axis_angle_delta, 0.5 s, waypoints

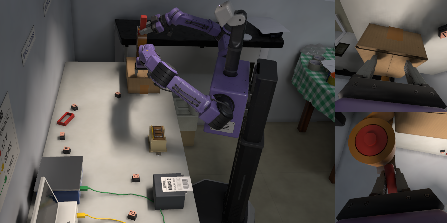R 567 -344 1133, 88 10 -46, -30 88 -37, 26. L 501 -167 972, 18 -52 -83, 94 33 0, 76. Base. Camera 75 1597 1971, 13 -81 -57, -98 -20 7

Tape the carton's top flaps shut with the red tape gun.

right position: -1.2 3.9 1.0; rotation: -0.94 -0.34 0.03 7.4; gripper: 0.0
left position: 0.0 0.1 -0.8; rotation: 0.67 0.73 -0.11 0.6; gripper: 7.6
base: 0.0 0.0 0.0
